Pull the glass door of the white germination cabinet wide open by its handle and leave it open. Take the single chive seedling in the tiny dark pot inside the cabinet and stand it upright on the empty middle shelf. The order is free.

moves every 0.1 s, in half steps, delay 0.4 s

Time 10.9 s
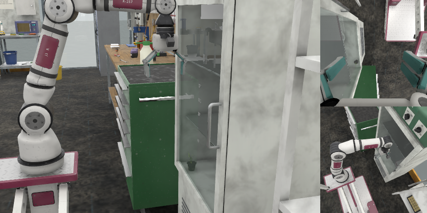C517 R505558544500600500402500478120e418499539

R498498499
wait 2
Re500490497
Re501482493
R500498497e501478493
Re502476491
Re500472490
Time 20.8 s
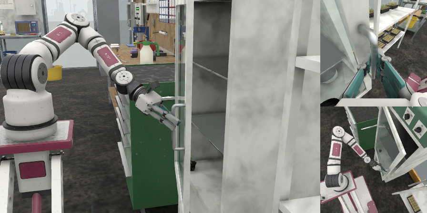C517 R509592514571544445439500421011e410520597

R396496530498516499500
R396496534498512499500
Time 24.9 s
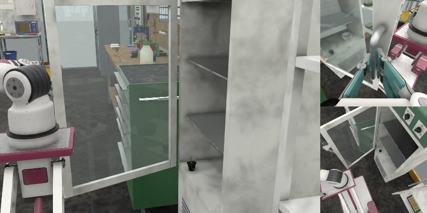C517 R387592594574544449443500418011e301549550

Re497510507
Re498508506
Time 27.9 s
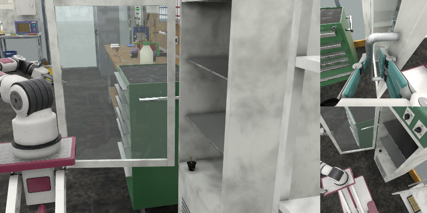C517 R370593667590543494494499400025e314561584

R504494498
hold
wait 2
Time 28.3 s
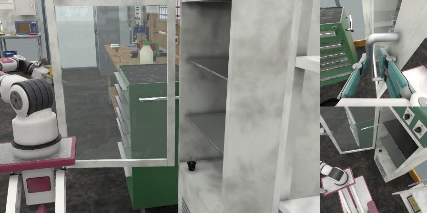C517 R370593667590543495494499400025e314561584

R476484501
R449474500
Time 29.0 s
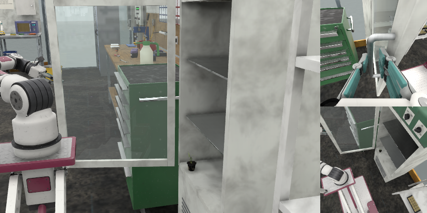C517 R365590668590543495494499400025e314559584

R515566412498492506500e453508408
R534568420498492506500e464508420
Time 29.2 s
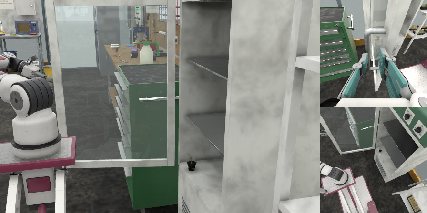C517 R357590664590544496496498400025e312559580

R549566429498494506503e475512436
R565564439497494503500
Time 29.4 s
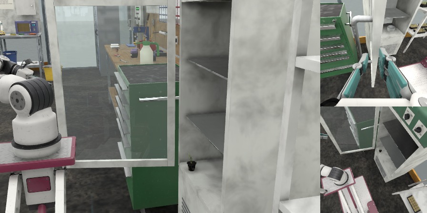C517 R353595656589545498498498400025e305559570

R575560448499494504505
R586558457499496504500
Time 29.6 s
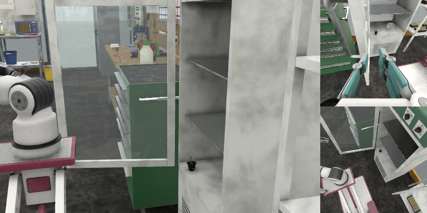C517 R355602646588547500502497400025e300560560

R591554463500496503504e498514499
R594550473500496503500e503518515
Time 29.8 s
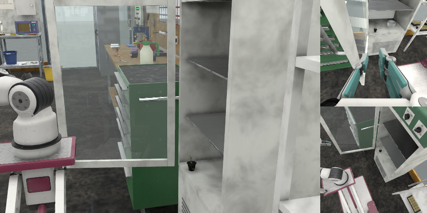C517 R360610638587549502504496400027e297562553

R598548477499496502503e507514529
R601544484499496502500e513510544
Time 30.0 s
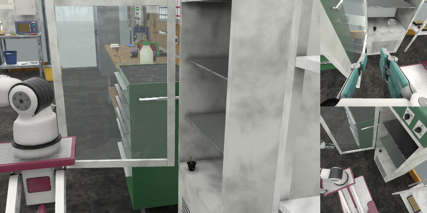C517 R368617633587550504507496400032e296563549

R603542488500496503503e520510555
R604540492e527510568
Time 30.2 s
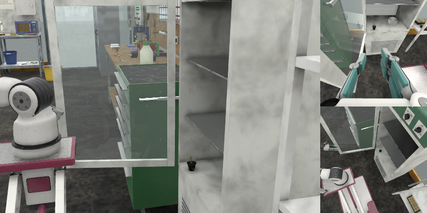C517 R377623629586551505508496400036e296564549

R605538495500498503503e534510576
R605538497
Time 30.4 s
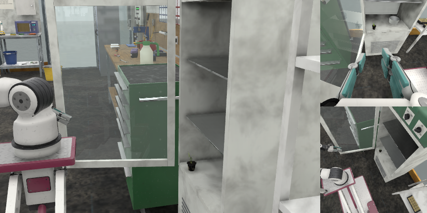C517 R388629627586551506510496401039e296566552

R607536499500498500503
R606538503
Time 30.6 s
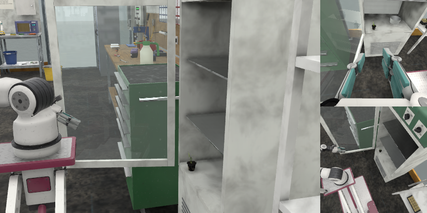C517 R399634625585552507511496401042e298567558

R607536504500498503504
R607536504
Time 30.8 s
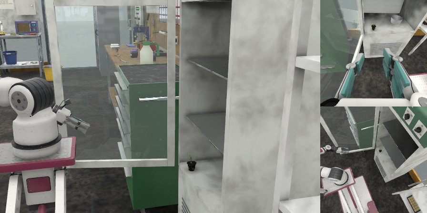C517 R410639625585552508512496401045e302568566

R603536506502498501504
R607538507
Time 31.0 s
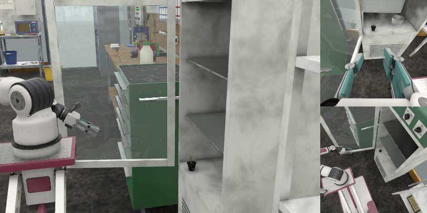C517 R422643625585552508512496401048e307570575

R607538507500500500503
R603540506
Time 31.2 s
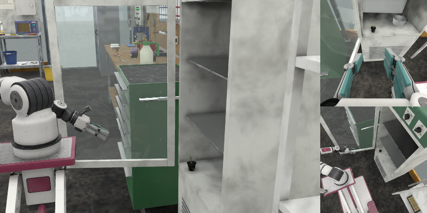C517 R434647625585553508512495401052e315570586

R600542506500498503503
R603546506500496503500
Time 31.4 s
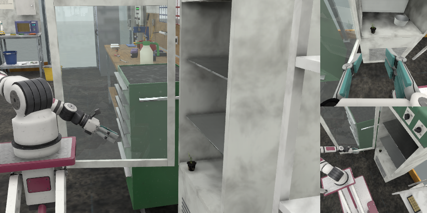C517 R444651626584553509513496401057e324572595

R603546506502496501500e613528545
R600546504502494501500e612528536
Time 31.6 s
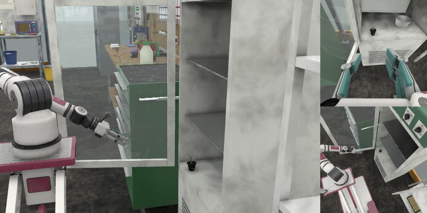C517 R456656627585553508513495401060e334575603

R601546502502494504500
R601548502502492504500
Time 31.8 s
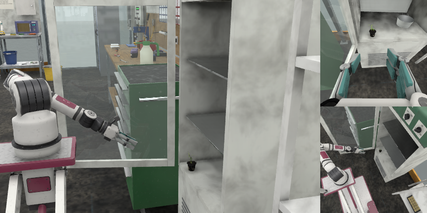C517 R467661627584553509513495401063e345578609

R600546506503490503500
R599542508502488504500
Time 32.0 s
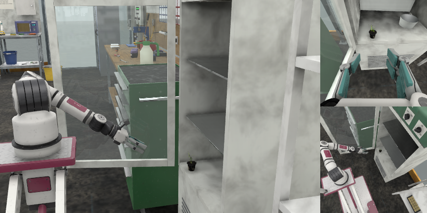C517 R478666628584553510514496401063e357582614

R599536508502488504500
R585528509503490503500
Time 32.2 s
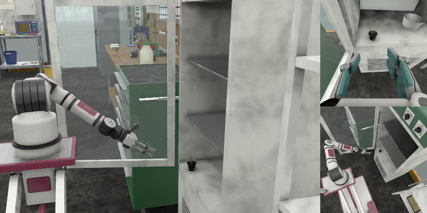C517 R489672628583554512516496401063e369585617

R564518510503492503500
R536506506
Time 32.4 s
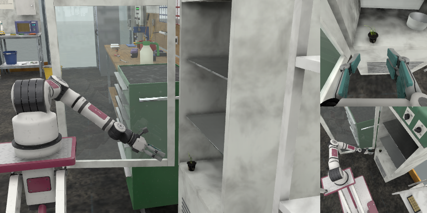C517 R500677629582555515520497402063e382588619

R512498502
hold
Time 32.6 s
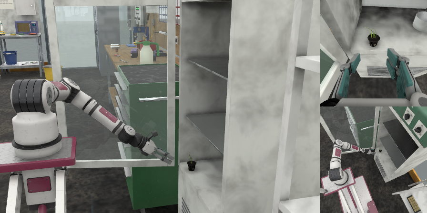C517 R511681630581556518524497403063e395591618

hold
hold
